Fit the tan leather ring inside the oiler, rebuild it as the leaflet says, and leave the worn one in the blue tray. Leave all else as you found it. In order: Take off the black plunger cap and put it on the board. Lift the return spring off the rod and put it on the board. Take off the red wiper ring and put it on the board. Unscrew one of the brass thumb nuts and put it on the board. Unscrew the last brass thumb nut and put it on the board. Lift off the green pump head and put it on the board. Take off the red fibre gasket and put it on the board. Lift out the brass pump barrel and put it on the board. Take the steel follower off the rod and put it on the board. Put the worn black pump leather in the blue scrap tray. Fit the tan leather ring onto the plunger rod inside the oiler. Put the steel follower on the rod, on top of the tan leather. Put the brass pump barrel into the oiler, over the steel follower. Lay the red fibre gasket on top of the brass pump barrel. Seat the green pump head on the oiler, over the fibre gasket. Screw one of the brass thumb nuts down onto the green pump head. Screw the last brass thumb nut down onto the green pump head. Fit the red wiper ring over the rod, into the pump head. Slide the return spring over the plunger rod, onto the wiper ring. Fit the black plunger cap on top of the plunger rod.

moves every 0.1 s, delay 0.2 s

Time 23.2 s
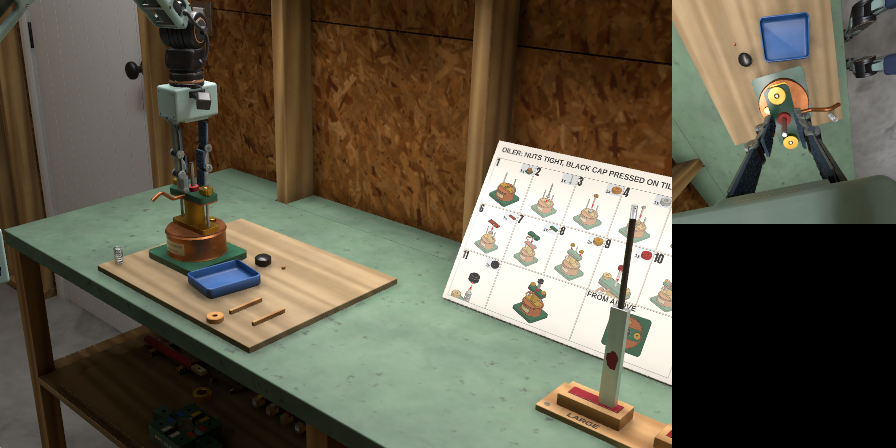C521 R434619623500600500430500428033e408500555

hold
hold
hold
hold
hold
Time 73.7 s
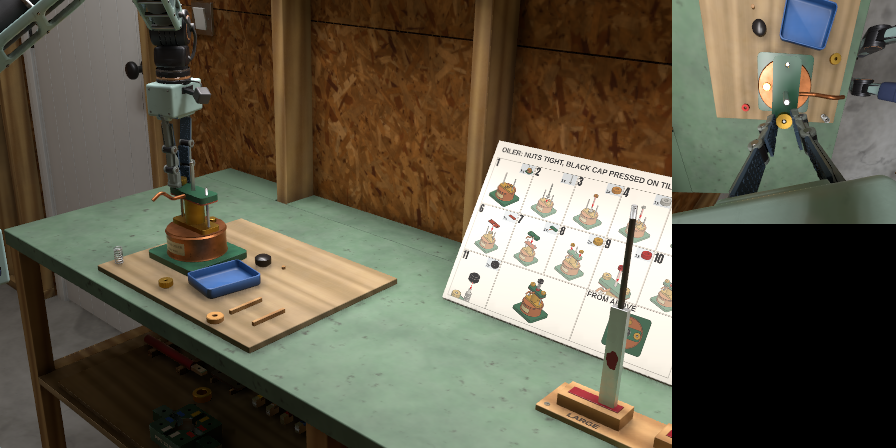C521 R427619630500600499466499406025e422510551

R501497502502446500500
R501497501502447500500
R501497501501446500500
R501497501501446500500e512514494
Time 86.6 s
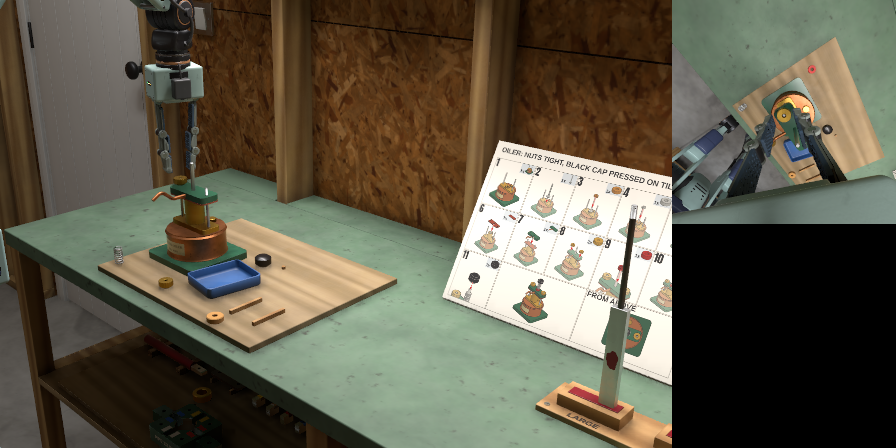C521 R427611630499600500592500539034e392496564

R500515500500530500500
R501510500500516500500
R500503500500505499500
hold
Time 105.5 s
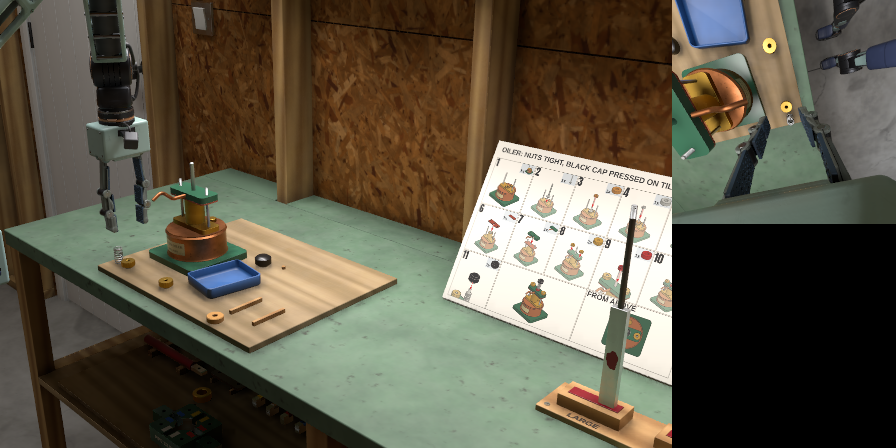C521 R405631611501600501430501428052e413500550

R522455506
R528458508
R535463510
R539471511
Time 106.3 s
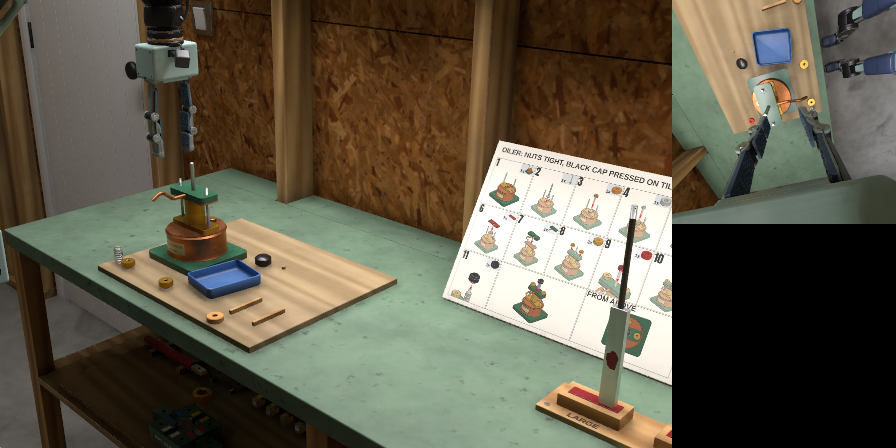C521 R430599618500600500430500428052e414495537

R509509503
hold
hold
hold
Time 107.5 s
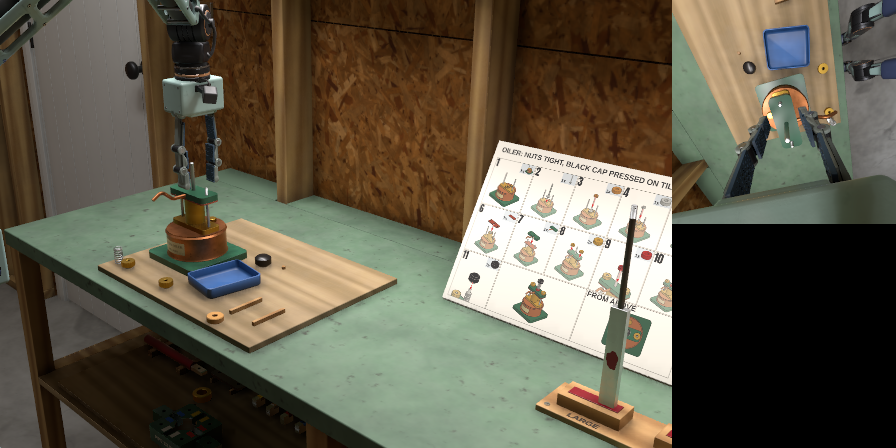C521 R438617619500600500430500428052e423505543

R500505500
hold
hold
hold
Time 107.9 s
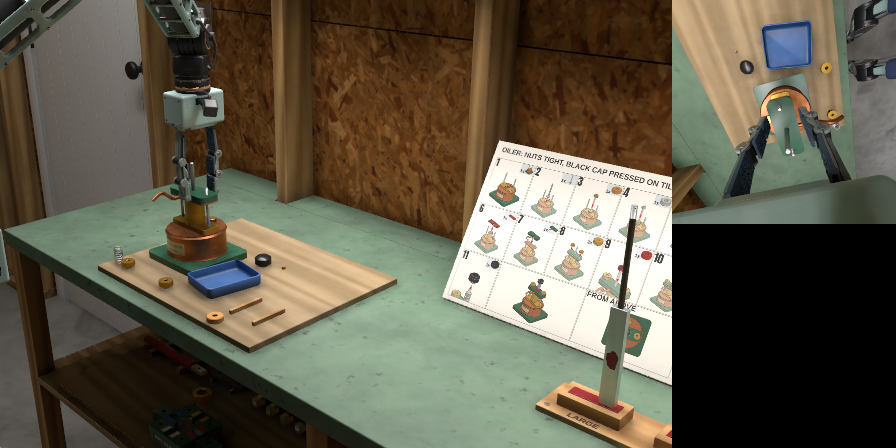C521 R438621619500600500430500428052e424507544

R500500500500500500460
R500500500500500500460
R500500500500500500460
R500500500500500500460
R500500500500500500490
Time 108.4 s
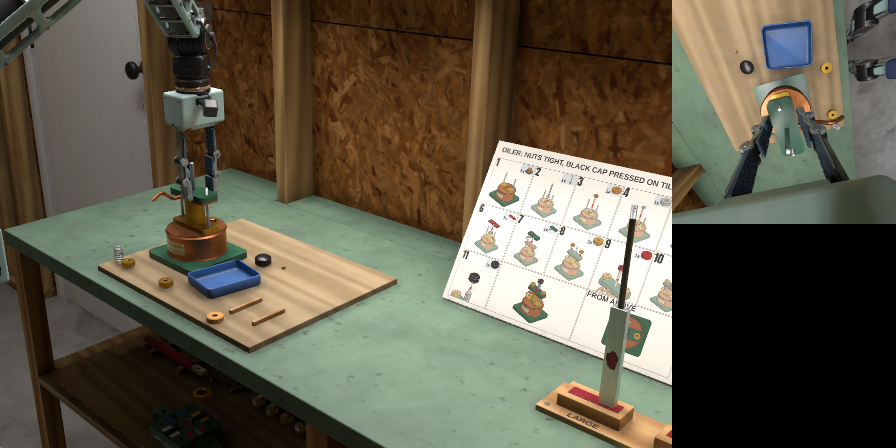C521 R438621619500600500430500428041e424507544

R500500500500500500490
R500494500500500500490
R500484500
R500473500
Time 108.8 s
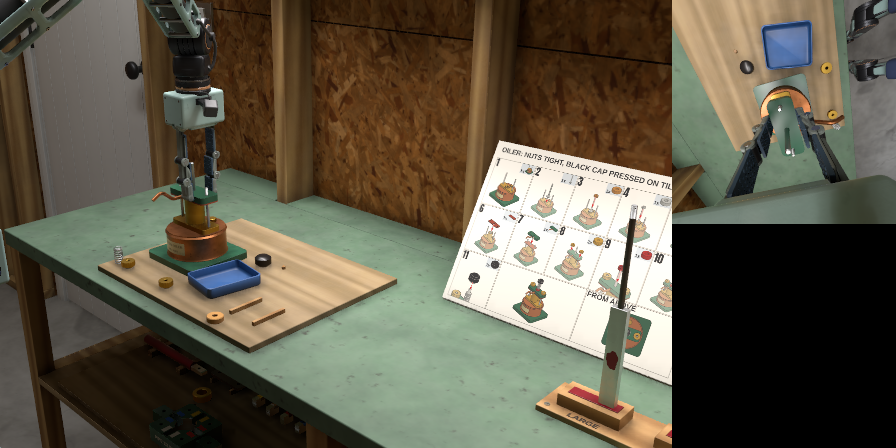C521 R438621619500600500430500428041e424507544

R500464500
R500462500
R500463500e494490490
R505469501e498495493
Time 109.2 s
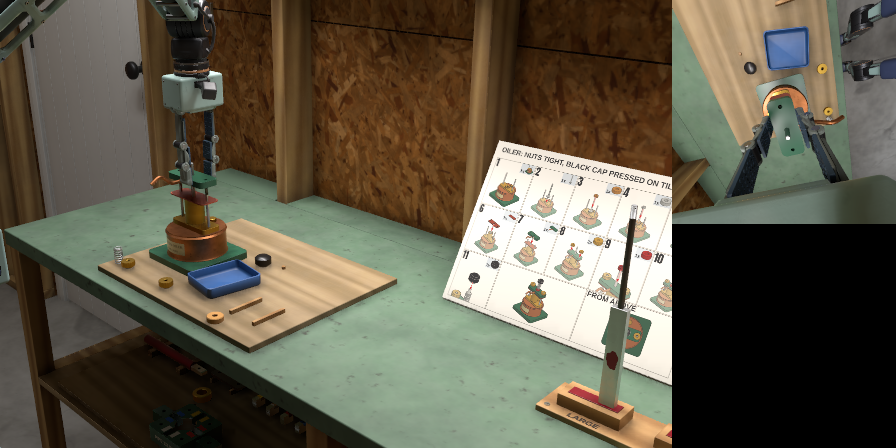C521 R438611619500600500430500428041e421503542

R515478503e501500498
R528488506
R539500508
R544512509
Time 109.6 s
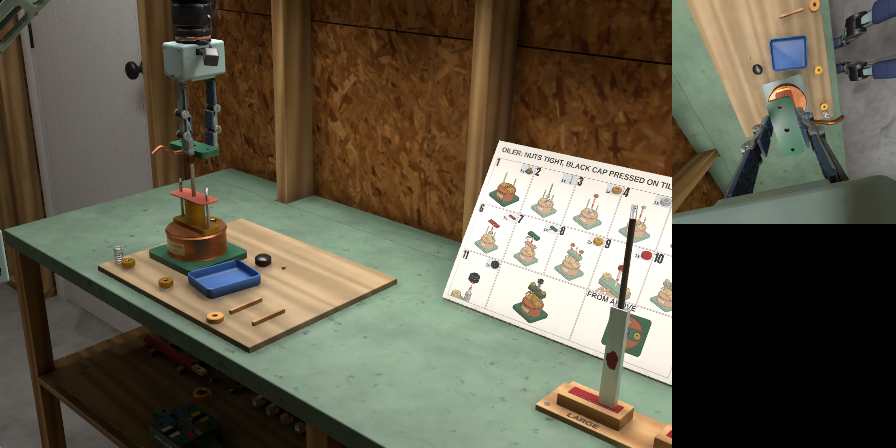C521 R441598620500600500430500428041e420500539

R544521509501500500500
R539528507
R534534507
R529539506
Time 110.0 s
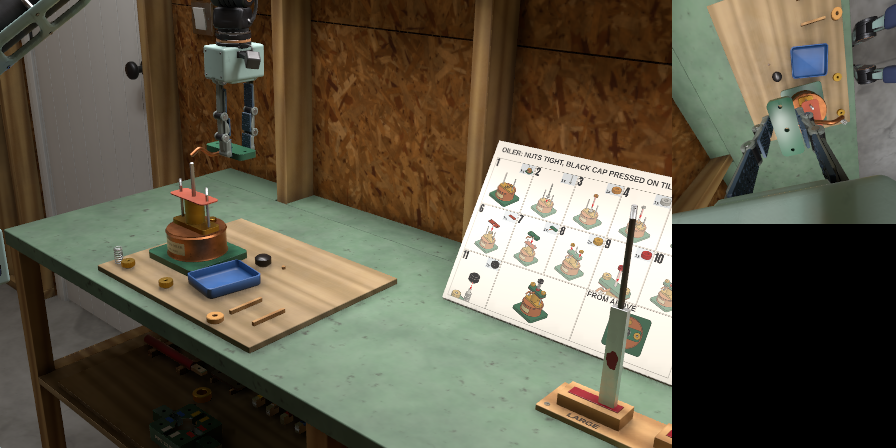C521 R459602623499600499430499428041e427511545

R524543505
R518545504
R515548503e510534508
R511548503
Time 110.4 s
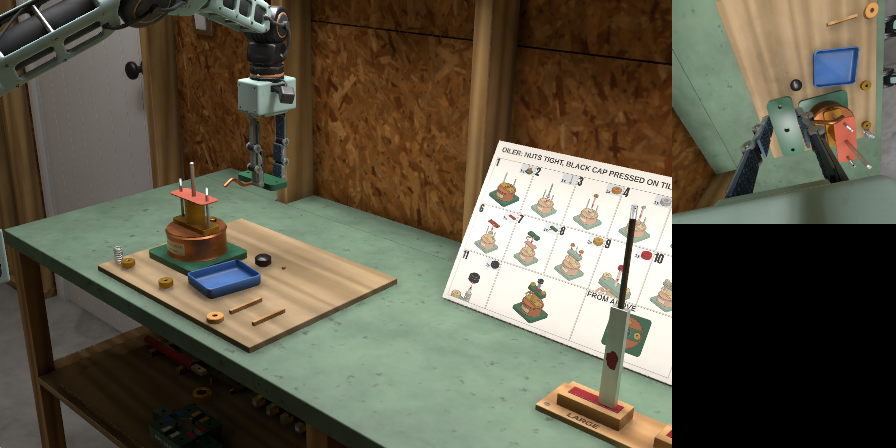C521 R471619626499600499430499428041e433526551

R507548502
R504544502
R502536501
R501525500
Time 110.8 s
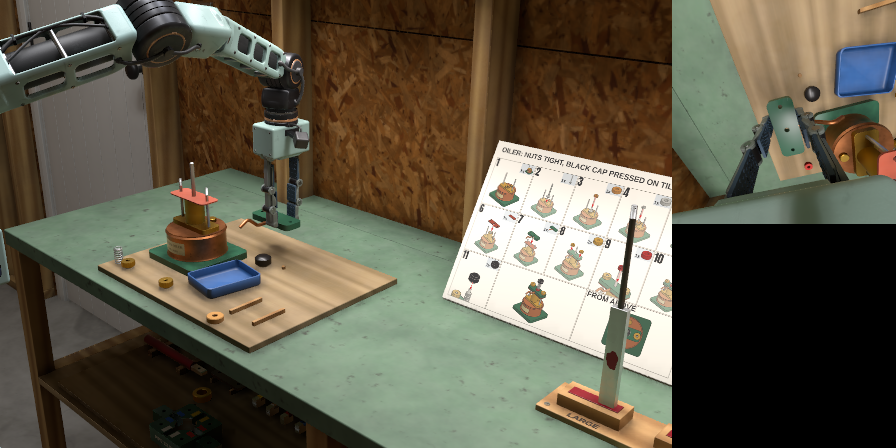C521 R477640627500600499430499428041e436540555

R499516500
R500507500
R499502500
hold
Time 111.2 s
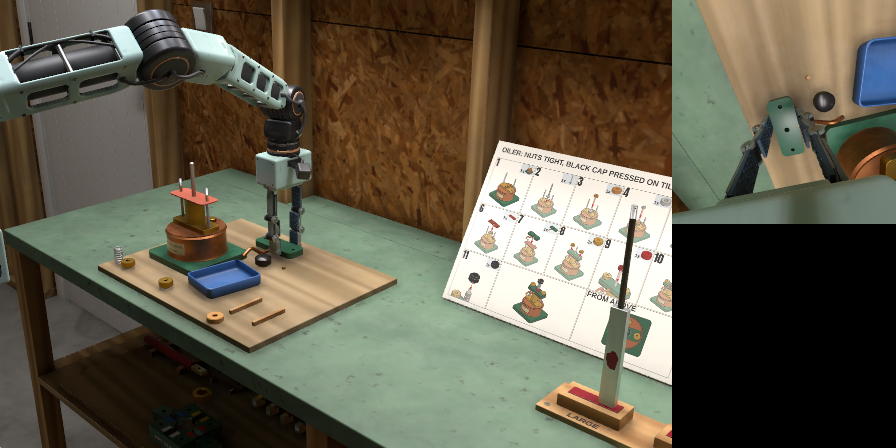C521 R477653627500600500431500428041e437548557

hold
R499502500500500500511
hold
hold
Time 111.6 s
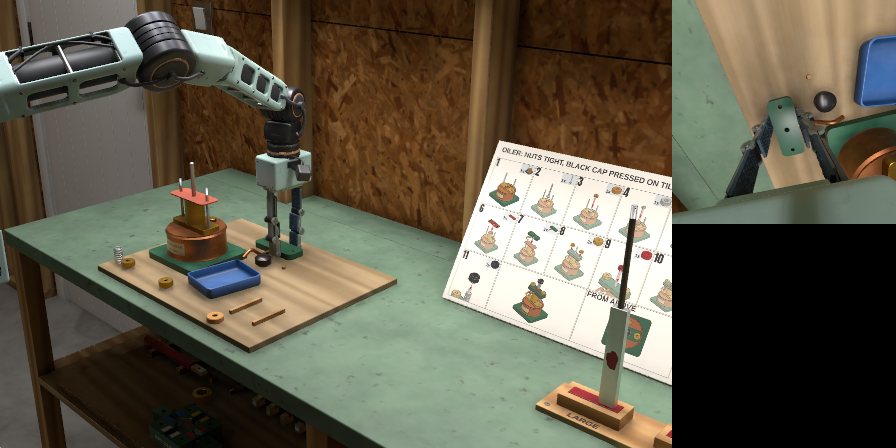C521 R477653627500600500431500428041e437548557

hold
hold
hold
R501489500
R500475500
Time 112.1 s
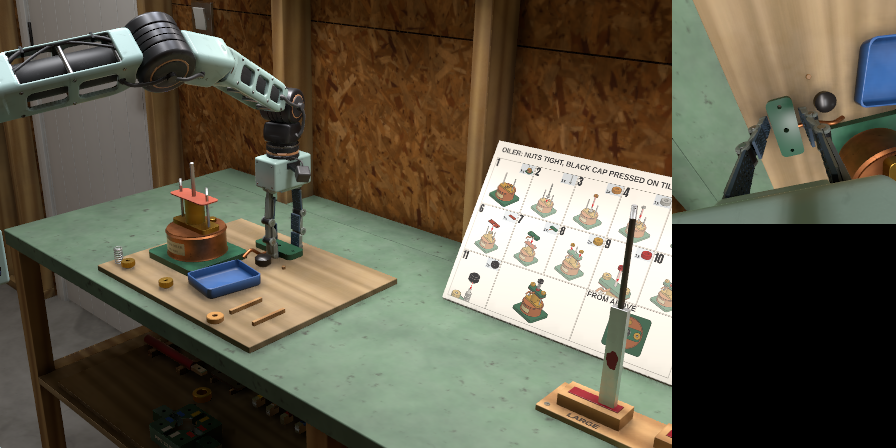C521 R477654627500600500431500428052e437549557

R499461499
R497453499e499473490
R494449499e497470489
R489450499
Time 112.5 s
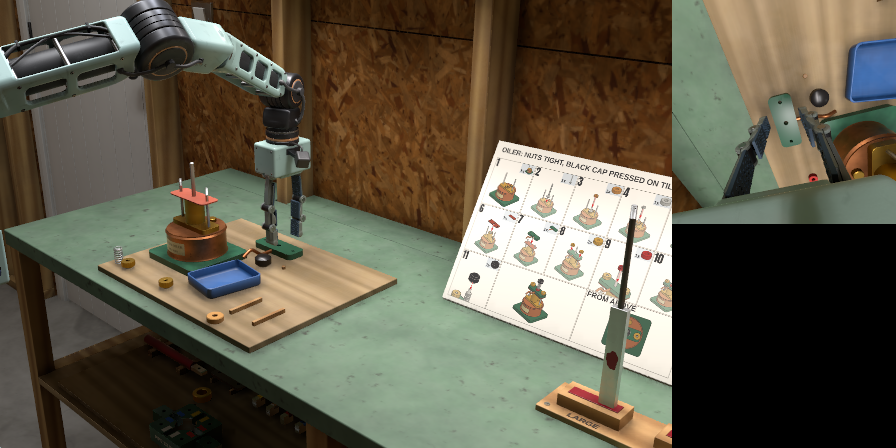C521 R477644627500600500430500428052e436542556

R481451499
R475454497
R469460496
R463464496
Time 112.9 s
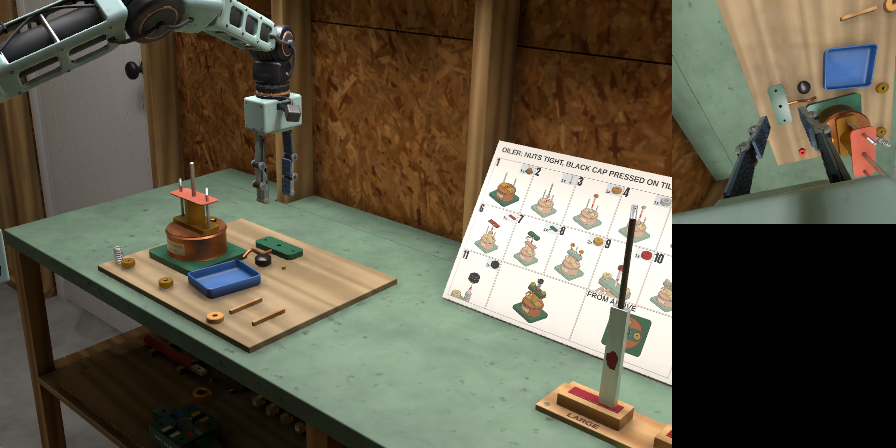C521 R472622627501600500430501428052e434527551

R457470496
R454477495
R451483495
R453489495e485479491
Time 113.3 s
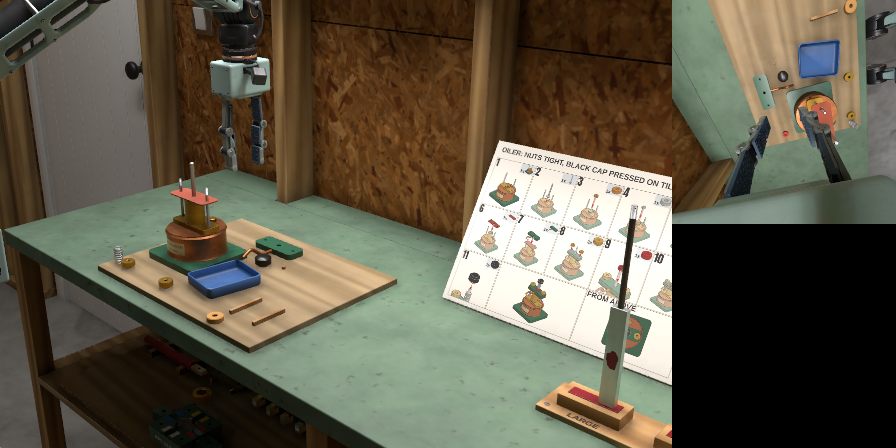C521 R457607625501600501430501428052e427512546

R464496496
R476500497
R488501499
hold
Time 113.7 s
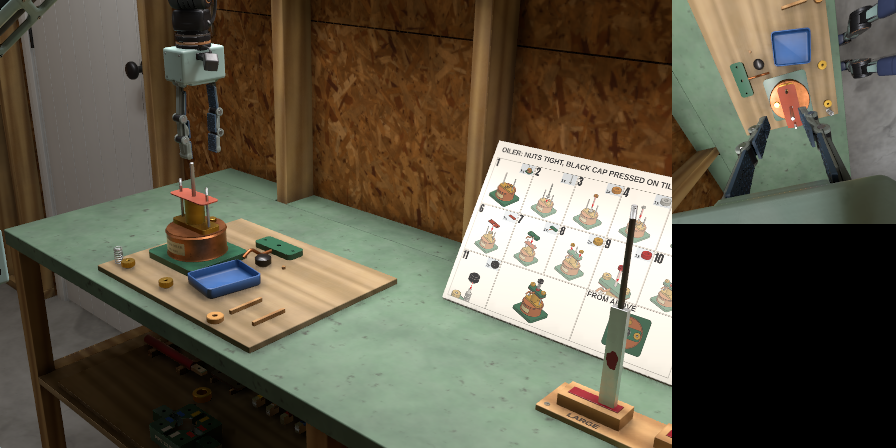C521 R438602623501600501430501428052e420501542

hold
R500500500
R500502500
R500510500
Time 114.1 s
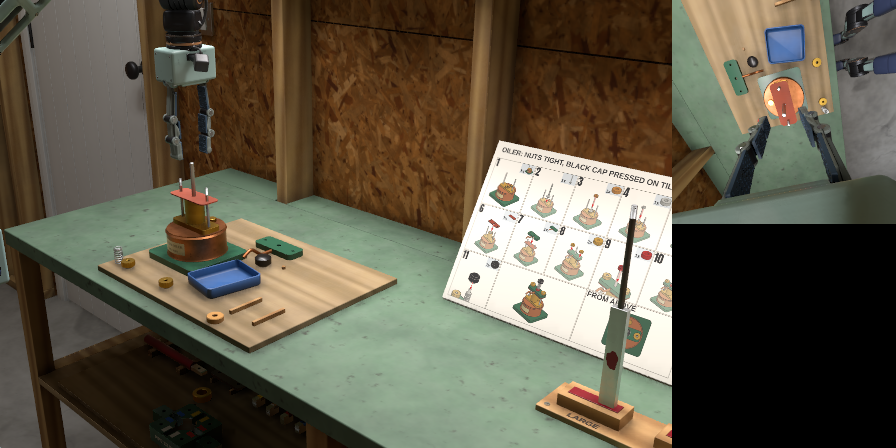C521 R435602623500600500430500428052e419500542

R500520500
R500528501
R500532500
R500533500
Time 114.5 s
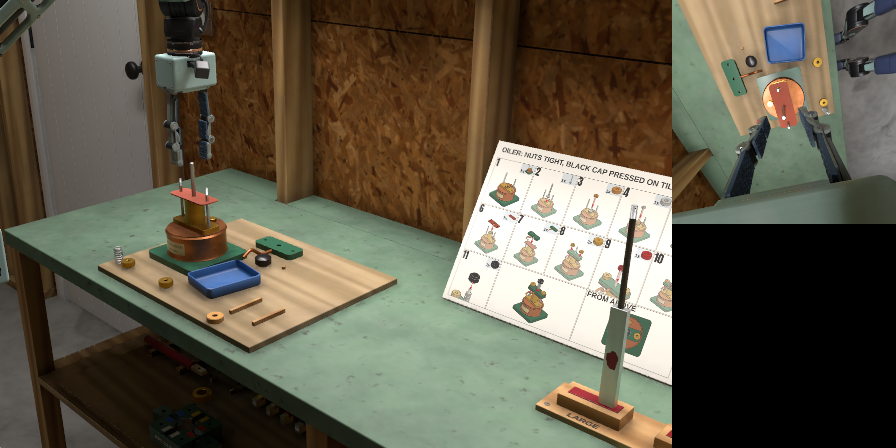C521 R434606623500600500430500428052e420502543

R500529500
R500522500
R500513500
hold
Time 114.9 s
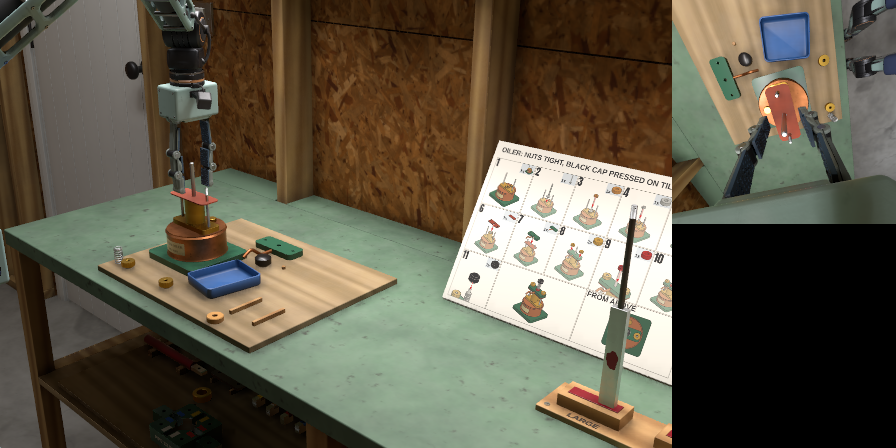C521 R434620623500600500430500428052e423508547

R500501500
hold
hold
R500500500500500500460
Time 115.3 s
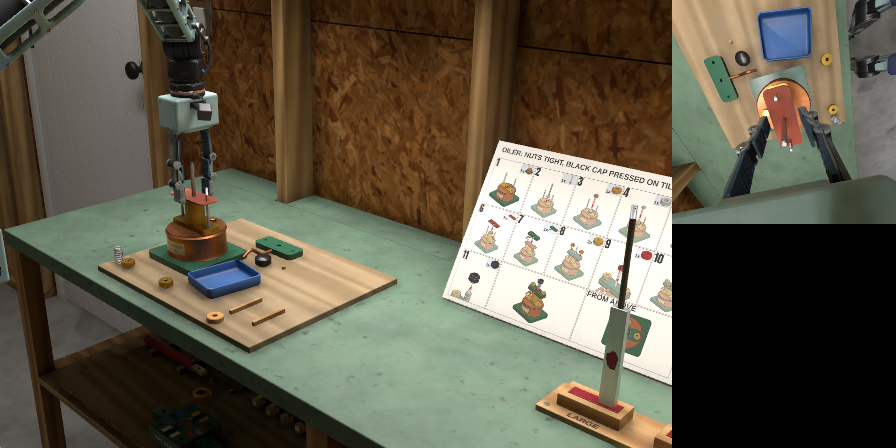C521 R434624623500600500430500428052e424509548

R500500500500500500460
R500500500500500500460
R500500500500500500460
R500500500500500500490
R500500500500500500490
